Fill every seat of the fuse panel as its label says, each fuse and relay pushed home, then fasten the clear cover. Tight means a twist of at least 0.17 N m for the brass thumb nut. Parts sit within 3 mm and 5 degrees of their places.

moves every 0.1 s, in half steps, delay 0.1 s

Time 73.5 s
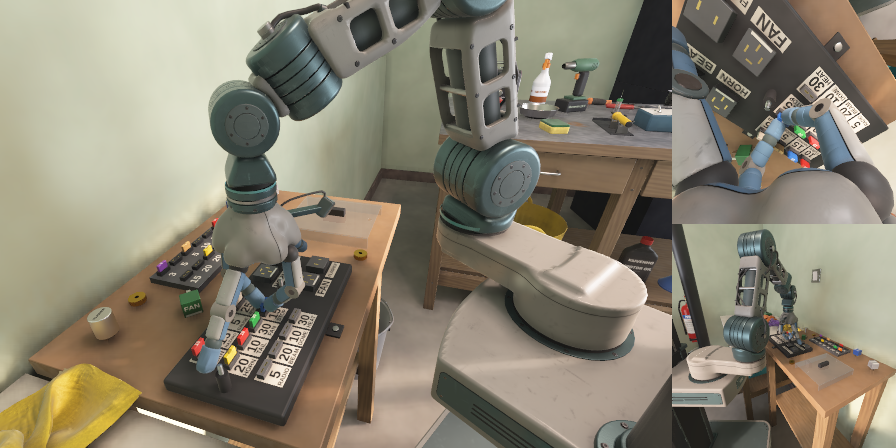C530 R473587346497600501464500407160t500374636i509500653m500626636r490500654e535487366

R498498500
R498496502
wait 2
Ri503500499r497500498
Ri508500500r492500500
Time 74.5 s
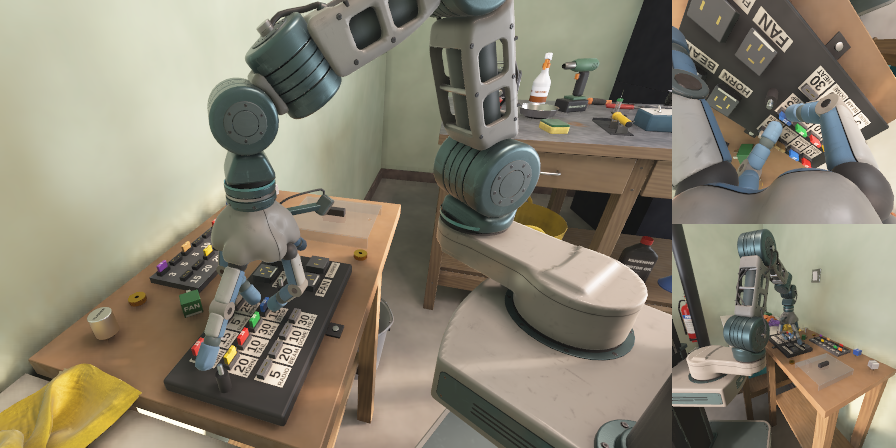C530 R472586346497600501464499407160t500374636i517500653m500626636r483500653e535487366

Ri498500502r503500502
Ri498500502r502500502
Rr501500502
hold
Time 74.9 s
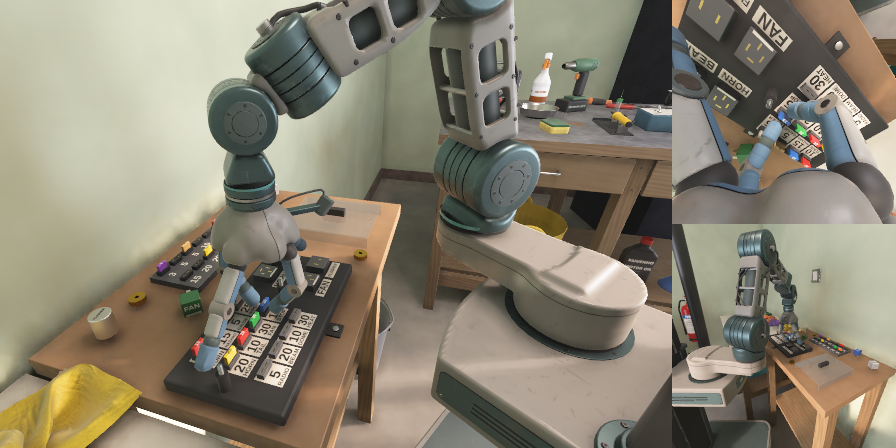C530 R472586346497600501464500407160t500374636i518500656m500626636r483500655e535487366

Ri500500501
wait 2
R502488500
R498474502
R488456514
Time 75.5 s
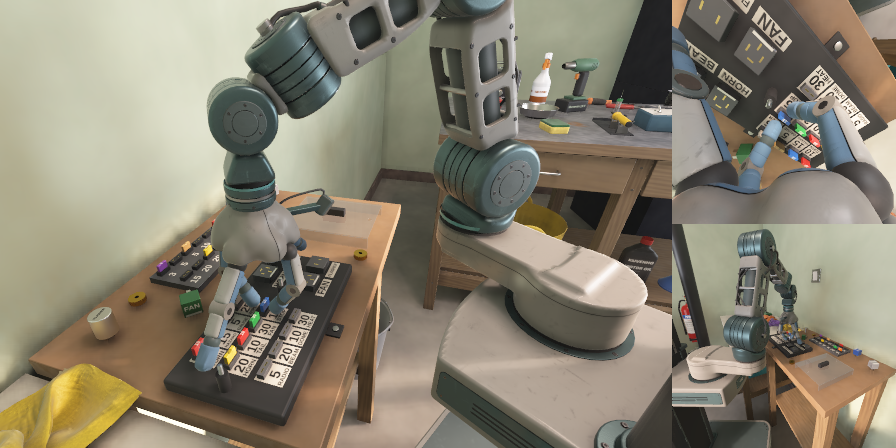C530 R472585346497600501464500407160t500374636i518500658m500626636r482500657e535487366

R471448528
R446454553500498498500
R424468574
R411484585500498498500
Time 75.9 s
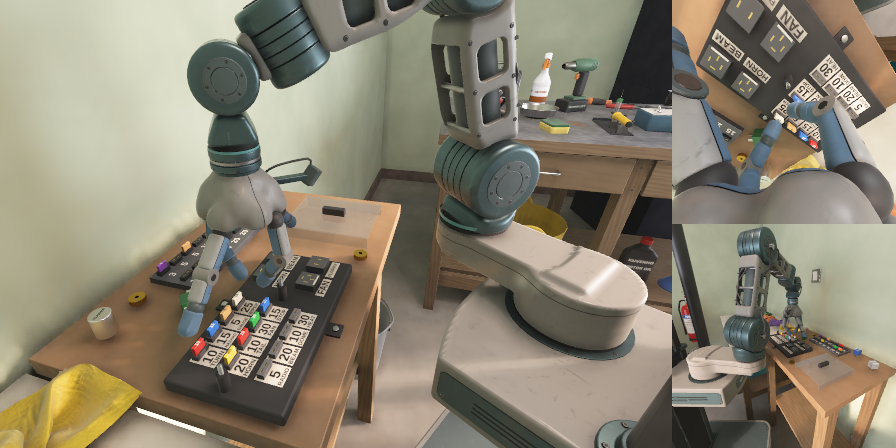C530 R467576352497600500464499407160t500374636i518500658m500626636r482500657e534487368

R410494589500496498500
R410500589
R410504589502498500500
R412510587502498500500
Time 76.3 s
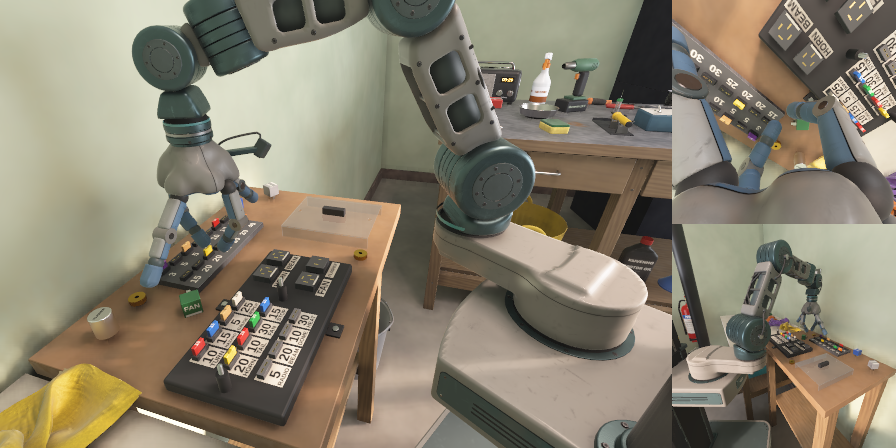C530 R448573370499600500467500406160t500374636i518500658m500626636r482500657e519493371

R415518583500498500500
R431532567
R453542544
R476536521
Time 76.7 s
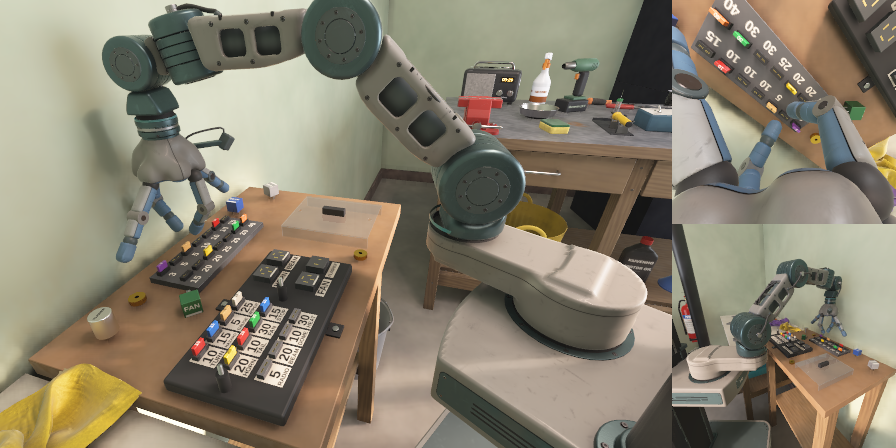C530 R431577387501600499468500405160t500374636i518500658m500626636r482500657e502505376

R493524505502500502500
R500512500
hold
hold
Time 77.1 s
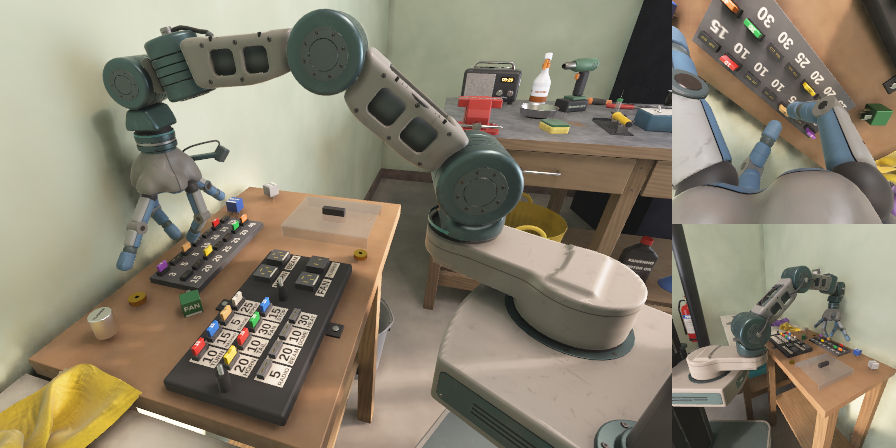C530 R428582389500600500468500405160t500374636i518500658m500626636r482500657e499508377

hold
R500508498
R500516498
R500520498
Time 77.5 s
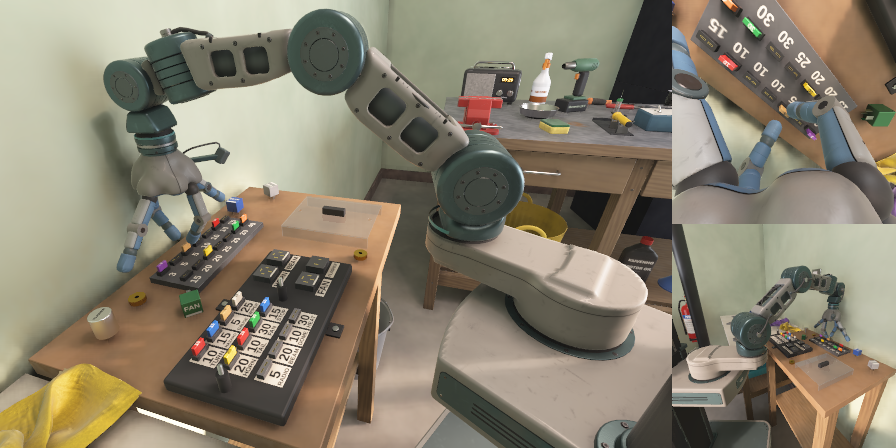C530 R428584389500600500468500405160t500374636i518500658m500626636r482500657e499508377

R500520500
R500516500
R500510500
R500504500
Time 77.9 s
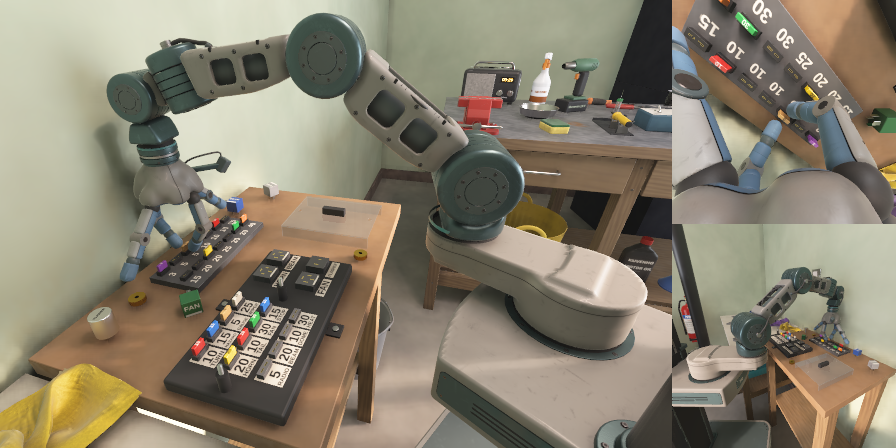C530 R428587389500600500468500405160t500374636i518500658m500626636r482500657e498509377

hold
hold
Ri483500492r518500491
Ri482500490r518500490
Ri482500490r518500490
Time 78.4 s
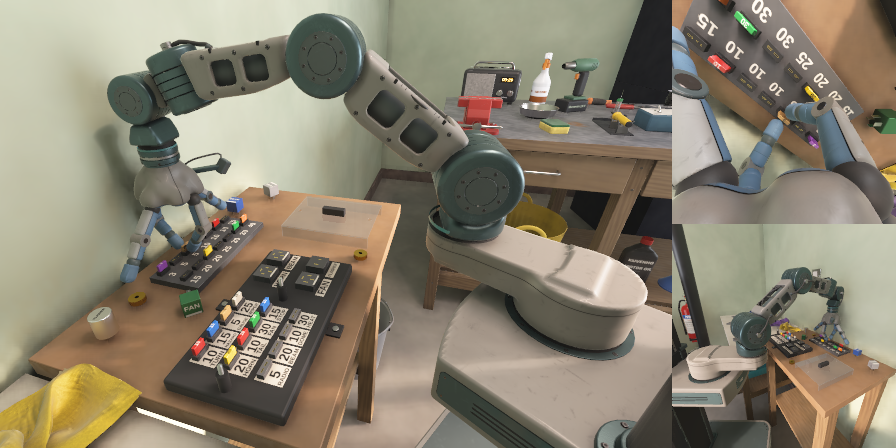C530 R428588389500600500468500405160t500374636i511500655m500626636r490500654e498509377

Ri483500489r517500489
Ri483500489
hold
hold
hold
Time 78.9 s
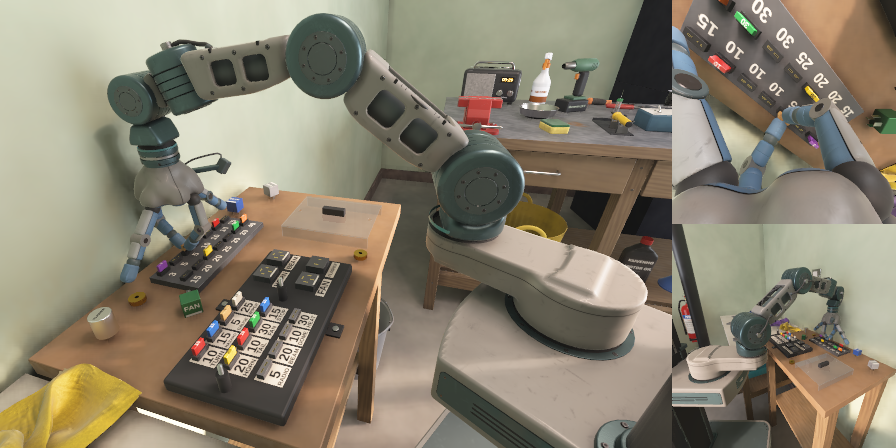C530 R428588389500600500468500405160t500374636i510500654m500626636r491500653e498509377

hold
R500488500
R504476498
R515462478
R533456454
R553464423e553456475
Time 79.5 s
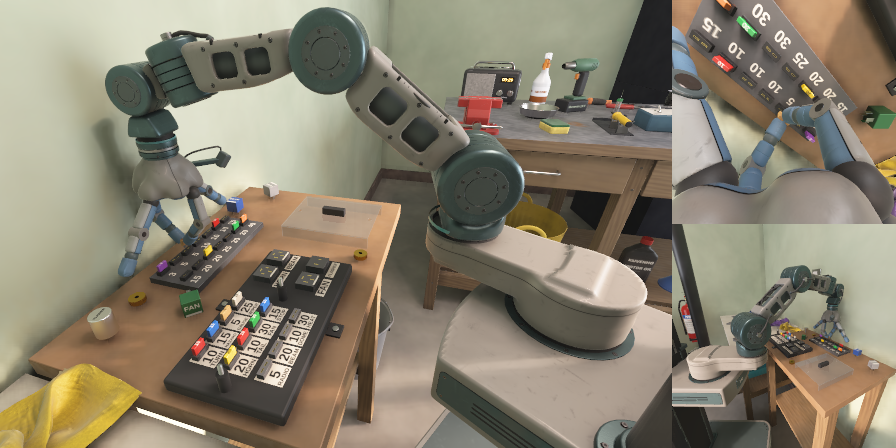C530 R429583388500600500468500405160t500374636i510500654m500626636r491500653e500507376

R567480403
R574492392
R575496390
R577500390
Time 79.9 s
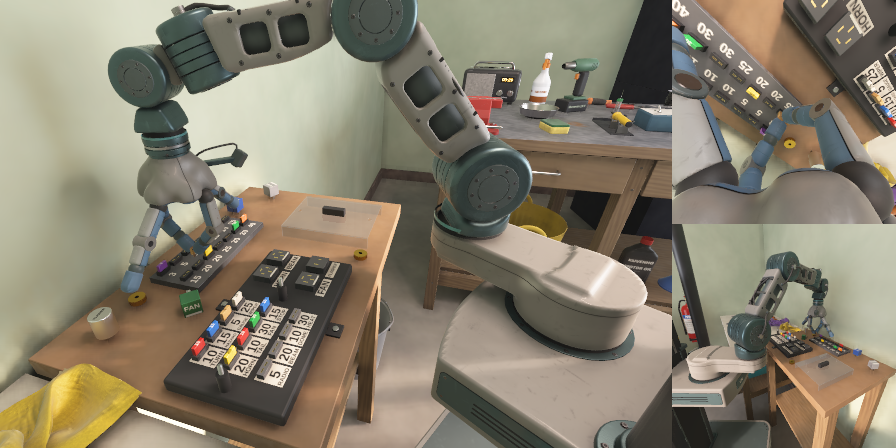C530 R442578369499600501468500405160t500374636i510500654m500626636r491500653e513497370

R577500390
R575500390
R575500390
R575502390500498498500
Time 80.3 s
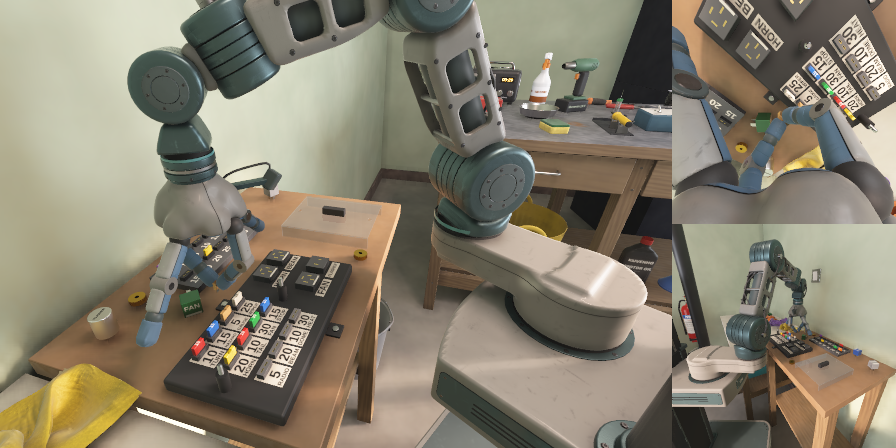C530 R458578346499600501468501405160t500374636i510500654m500626636r491500653e525490363

R572504393
R562512410
R546520432
R526522463
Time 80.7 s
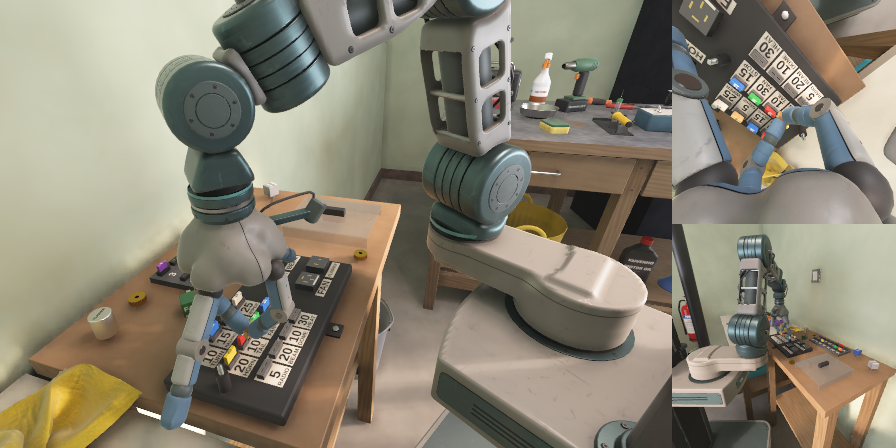C530 R473579325499600501468501405160t500374636i510500654m500626636r491500653e531487358

R509520487
hold
hold
hold
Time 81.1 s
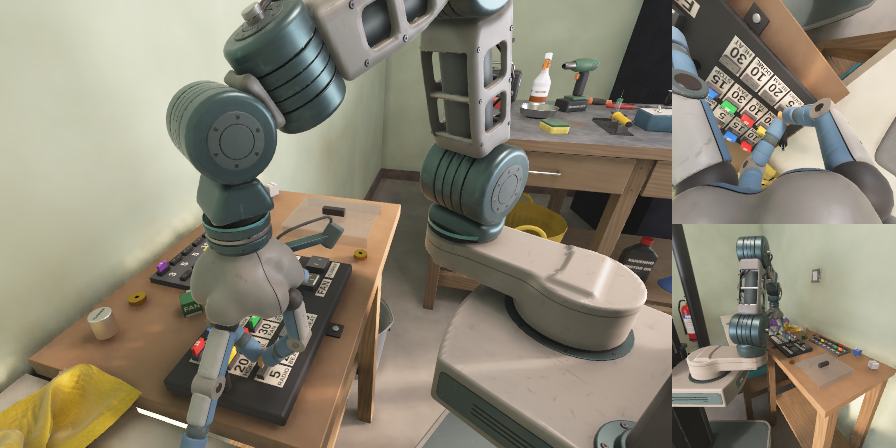C530 R476583320500600501468501405160t500374636i510500654m500626636r491500653e531487355

R498502500498500498500
R498504500
R498508502
R500512500498500500500
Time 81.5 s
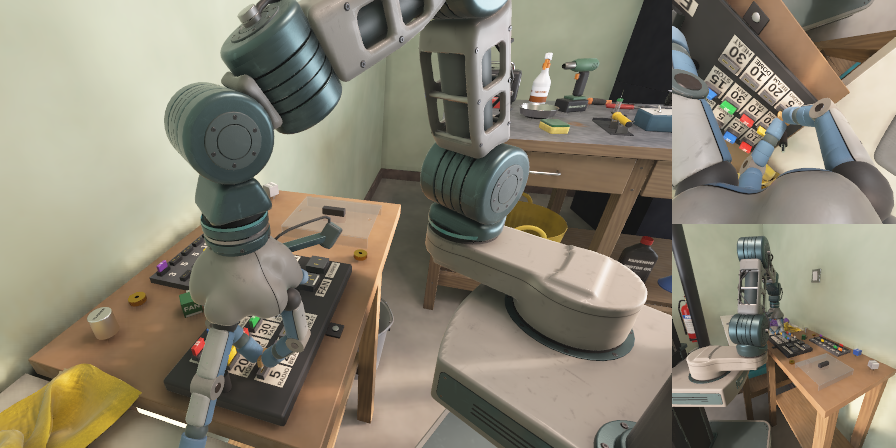C530 R476584320501600500468500405160t500374636i510500654m500626636r491500653e530487356

R500516500
R500520502
R500524502
R500526502
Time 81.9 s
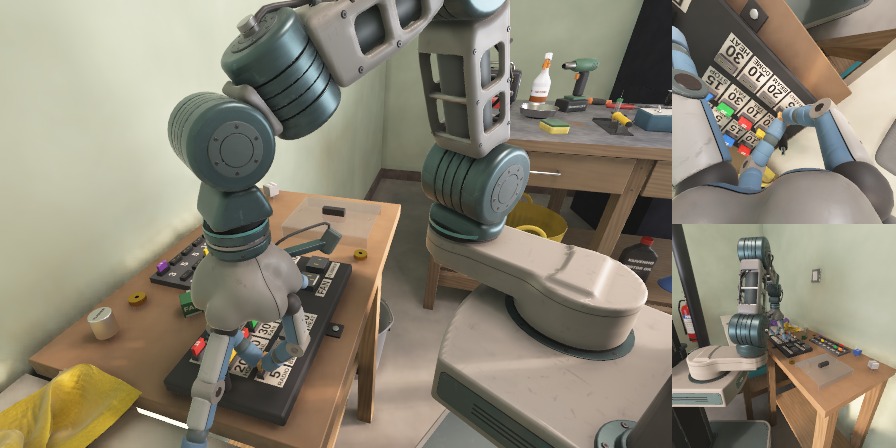C530 R476586320500600499469499405160t500374636i510500653m500626636r492500653e530488355

hold
hold
R500506500
R500496500
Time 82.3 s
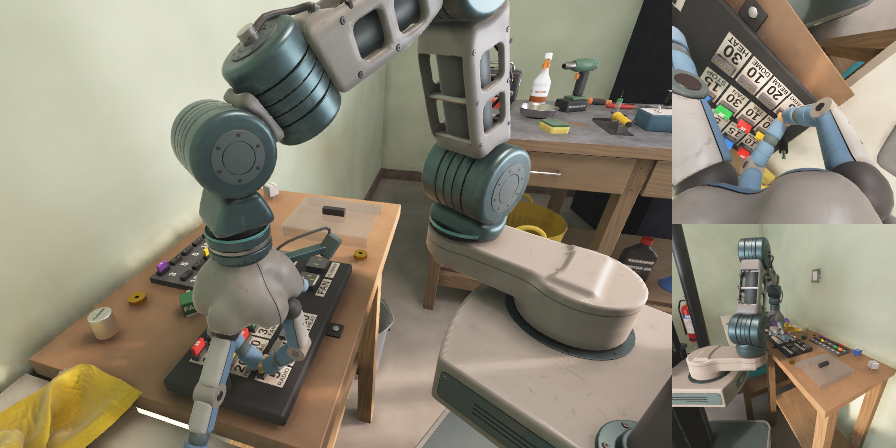C530 R476587320500600499468499405160t500374636i510500653m500626636r492500652e529488355

R500496500
hold
hold
R500498500i508500500r492500500
hold
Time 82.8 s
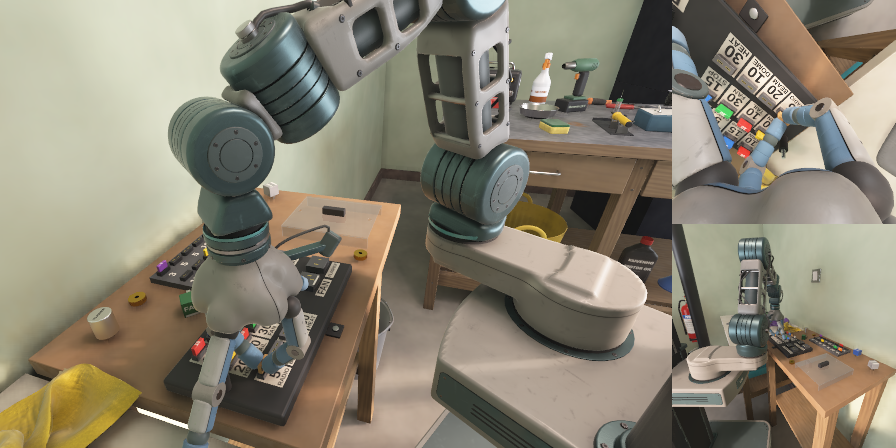C530 R476586320501600499468499405160t500374636i510500654m500626636r491500653e529488355

Ri508500500r492500500
Ri508500501r490500502
Ri503500502r496500503
Ri500500503r499500503
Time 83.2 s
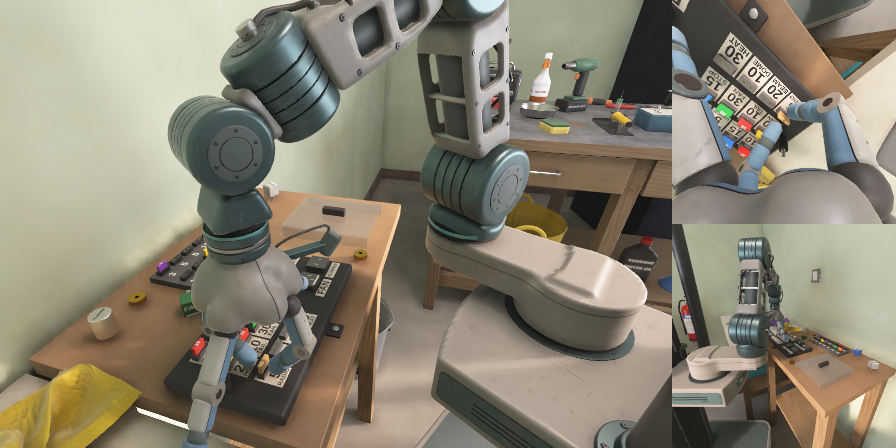C530 R476586320501600499468499405160t500374636i519500654m500626636r481500654e529488355

Ri497500502r503500502
Ri498500502r502500502
hold
hold
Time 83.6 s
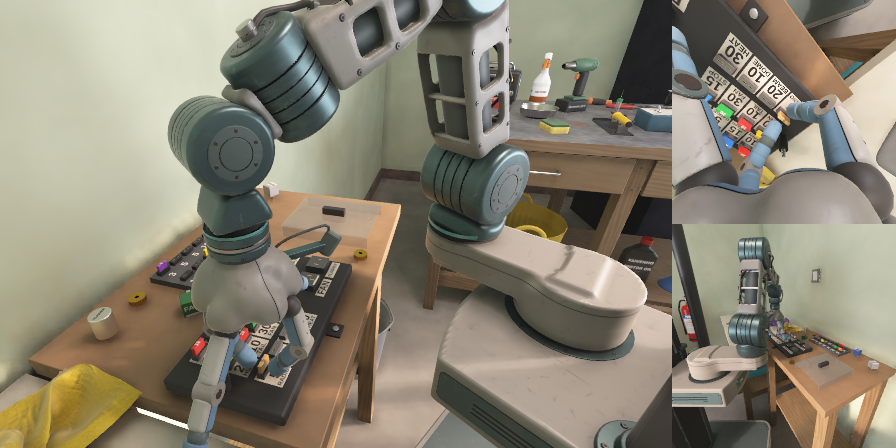C530 R476586320501600499468499405160t500374636i518500657m500626636r482500657e529488355

hold
R500488500
R498474504
R492456517
R482446534
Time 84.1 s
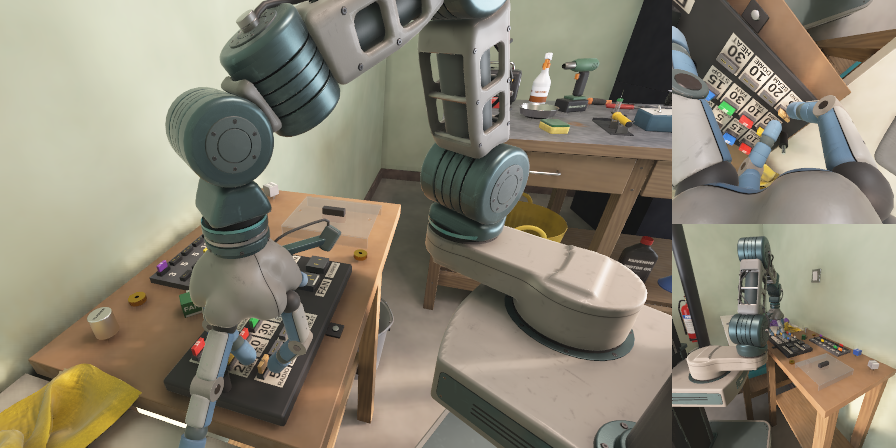C530 R476584320501600499468499405160t500374636i518500657m500626636r482500657e530487356

R463452565
R449468593
R440486608502500500500
R441496610
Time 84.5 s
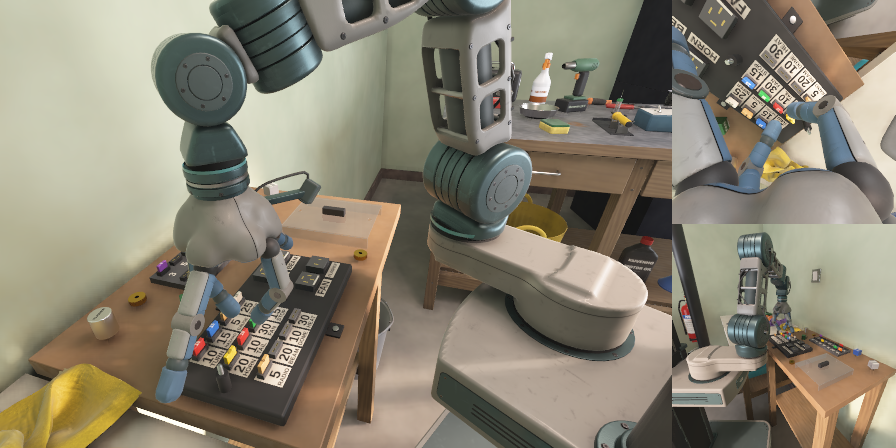C530 R469574333501600499469499405160t500374636i518500657m500626636r482500657e531487361

R440500608
R441500610
R439500610
R438502608e456530537
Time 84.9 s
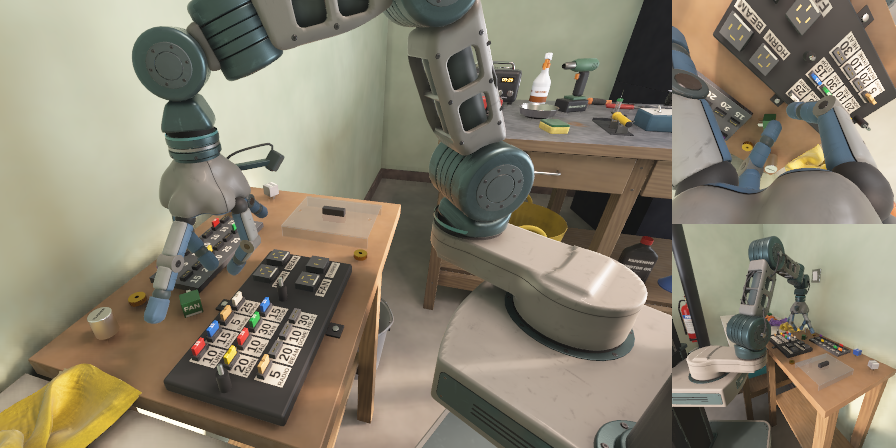C530 R456573356501600499469500405160t500374636i518500657m500626636r482500657e524490367

R440508608
R444518603
R455532580
R468540552
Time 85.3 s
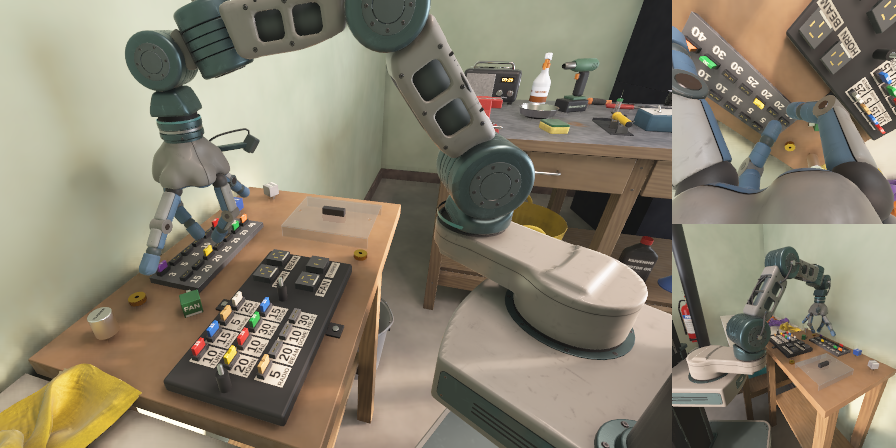C530 R444575378501600499469500405160t500374636i518500657m500626636r482500657e514497375

R485534524
R495524507
R500512498
hold
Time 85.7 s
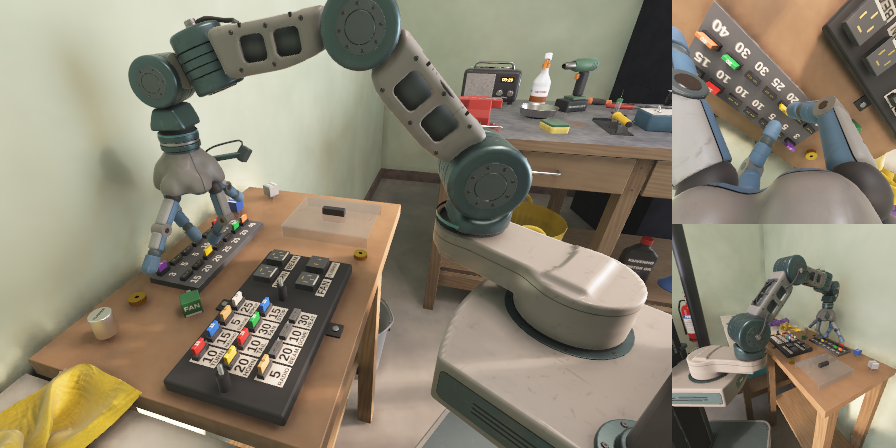C530 R440582386501600500469500405160t500374636i518500657m500626636r482500657e509501378

hold
R500508498500502502500
R500516500
R502522500
